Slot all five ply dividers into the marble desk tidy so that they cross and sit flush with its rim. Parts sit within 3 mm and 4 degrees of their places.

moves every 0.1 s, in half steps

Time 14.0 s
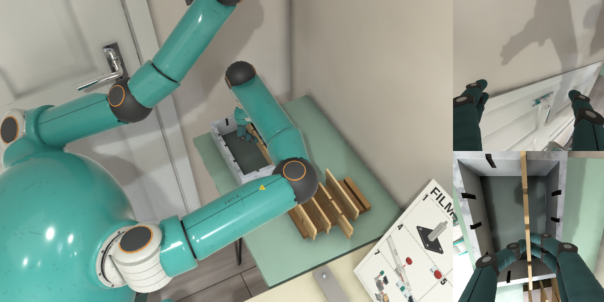C549 R493736462511599506592487538000t500491645i512508646m488508646e510689388 L459647489455556569522582447126t500575645i512426647m488426647e430660425

R504504501494500513500
R505506503494500515500
hold
R500500500499500504500
hold
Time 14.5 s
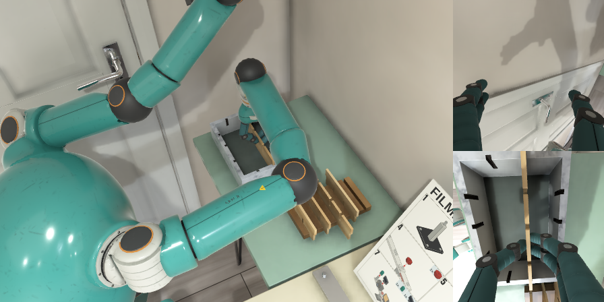C549 R494737462503600503592496538000t500491645i512508646m488508646e510690389 L458647489455556569522582447126t500575645i512426647m488426647e430660425

hold
R500506500
R502514501
R502518501
R500518500
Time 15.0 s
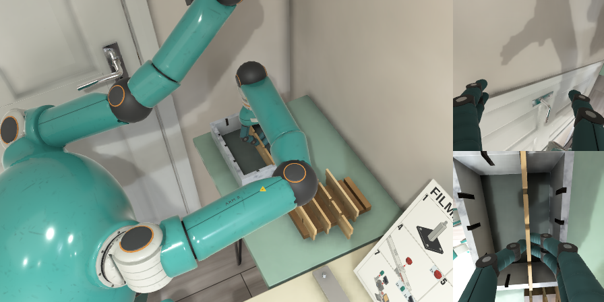C549 R494740462503600503592496538000t500491645i512508646m488508646e510692389 L458647489455556569522582447126t500575645i512426647m488426647e430660425

R498516499
R500510500t500514493i500488494m500489495
R500504500t500505498i500496498m500496498
Rt500499500i500501500m500501500
R500500500t500498500i500502500m500502500
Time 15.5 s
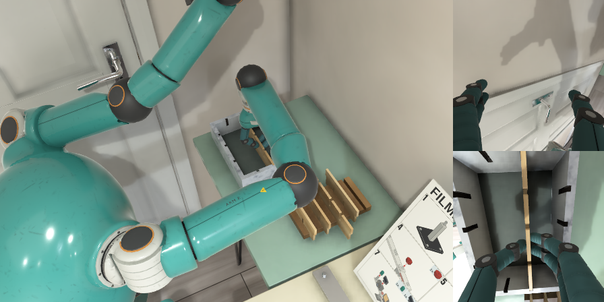C549 R494742462503600503592496538003t500489645i512510647m488510646e510693388 L458647489455556569522582447126t500575645i512426647m488426647e430660425

Rt500497500i500503500m500503500
Rt500497500i500503500m500503500
Rt500497500
Ri500503500m500503500
hold
Rt500499500
hold
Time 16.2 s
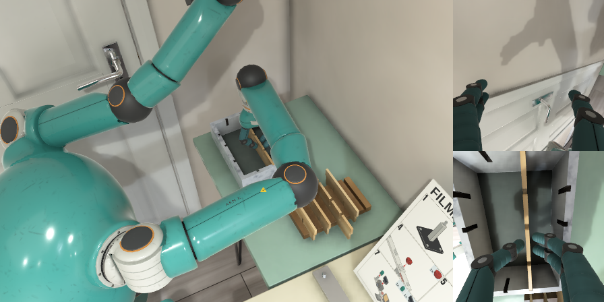C549 R494742462503600503592496538013t500485645i512514647m488515646e510693388 L458647489455556569522582447126t500575645i512426647m488426647e430660425

Rm500501500
hold
R500498500
R500486500
R502472499
R509454490e502470492
R520444478498500499500
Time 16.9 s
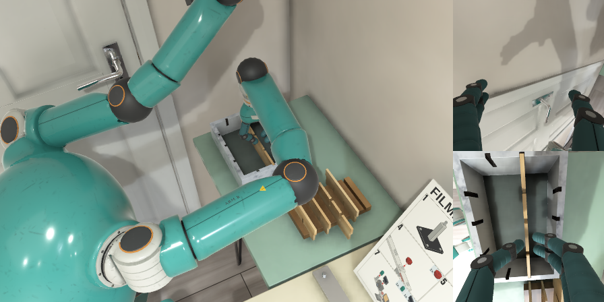C549 R495735461503600503592496538013t500484645i512515647m488515646e510689388 L459648489455556569522582447126t500575645i512426647m488426647e430660425

R543458456498500501500
R561482434
R571498422498500501500
R573500422498500501500
R572500424
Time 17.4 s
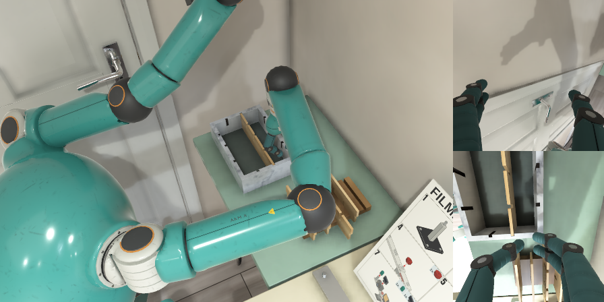C549 R512731442502600502592498538013t500484645i512515647m488515646e516687370 L459647489455556569522582447126t500575645i512426647m488426647e430660425

R570500423498500501500
R570500423498500501500
R570504423498500501500e504494429
R564510432e500494438
R552518444e499498450
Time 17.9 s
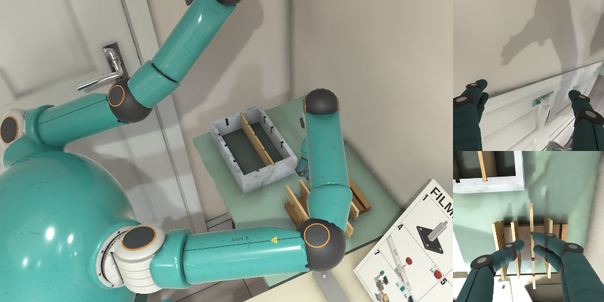C549 R529732422501600501592499538013t500484645i512515647m488515646e517686351 L458647489455556569522582447126t500575645i512426647m488426647e430660425

R533524461498500501500
R515524481
R506516493
hold
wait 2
R499502502
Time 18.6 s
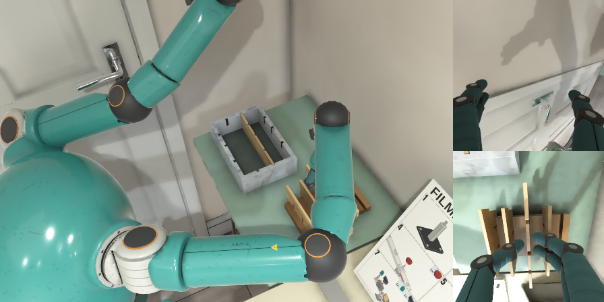C549 R533736418500600500592500538013t500484645i512515647m488515646e517687346 L458647489455556569522582447126t500575645i512426647m488426647e430660425

R499506502
R499514502
R499518502
R500518500
R500518500
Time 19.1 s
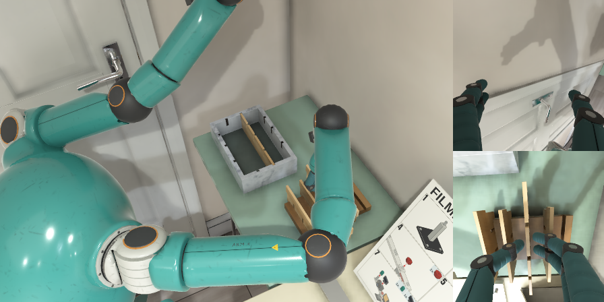C549 R533739419500600500592500538013t500484645i512515647m488515646e517688346 L459647489455556569522582447126t500575645i512426647m488426647e430660425

R500514500
R500508500
R500504500
hold
Rt500503500i500496500m500496500
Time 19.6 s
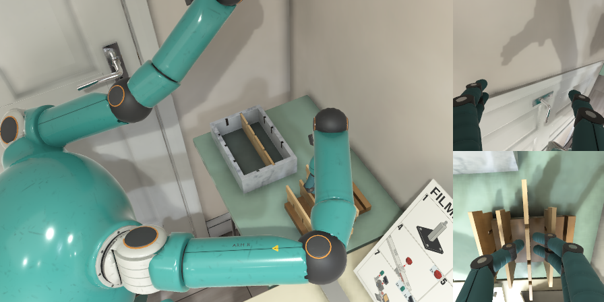C549 R533741419500600500592500538013t500485645i512514646m488515646e517689346 L458647489455556569522582447126t500575645i512426647m488426647e430660425

Rt500504500i500495500
Rm500496500
Rt500504500i500495500m500496500
Rt500504500i500495500m500496500
Rt500499500i500499500m500496500
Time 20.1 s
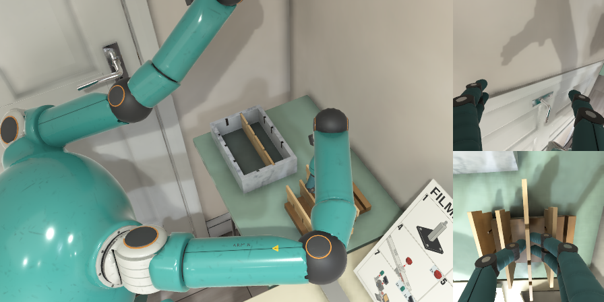C549 R533742419500600500592500538003t500489646i512509647m488509647e517689346 L458647489455556569522582447126t500575645i512426647m488426647e430660425

Rt500503499i500497499m500498499
Rt500511495i500491496m500493497
Rt500519490i500486493m500488494
Rt500520489i500484492m500485493
Ri500484492
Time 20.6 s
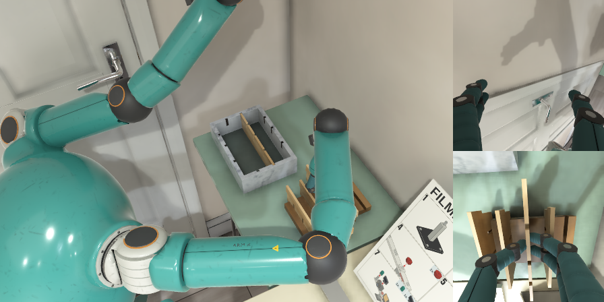C549 R533742419500600500592500538000t500491644i512508646m488508646e517689346 L459647489455556569522582447126t500575645i512426647m488426647e430660425

Rt500519490
hold
hold
hold
hold
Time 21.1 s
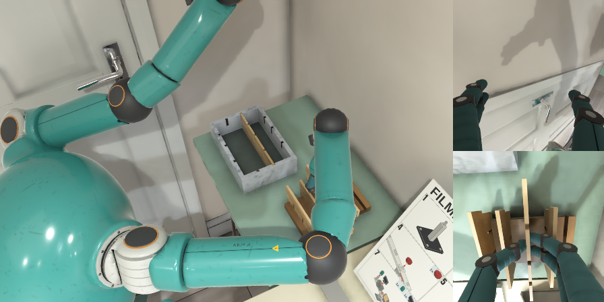C549 R533742419500600500592500538000t500491644i512508646m488508646e517689346 L459647489455556569522582447126t500575645i512426647m488426647e430660425

hold
R500486500
R500470500
R500444500
R498426501500504500500
